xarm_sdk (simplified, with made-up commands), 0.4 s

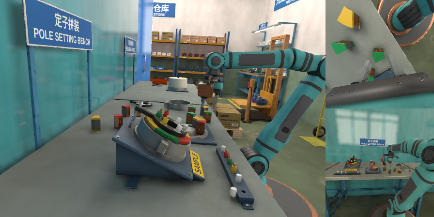R 307 104 89, 0 1 -100, -100 9 0, 51. Base. Camera 139 1193 321, 35 -91 -23, -93 -37 6
arm.set_servo_cartesian([307.1, 103.6, 89.2, 179.8, 0.4, -95.3])
arm.set_gripper_position(391)
base.move(0.0, 0.0, 0.0)

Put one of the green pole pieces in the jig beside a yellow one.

arm.set_servo_cartesian([307.7, 101.5, 87.9, 180.0, 0.0, -95.3])
base.move(0.1, -0.1, 0.0)
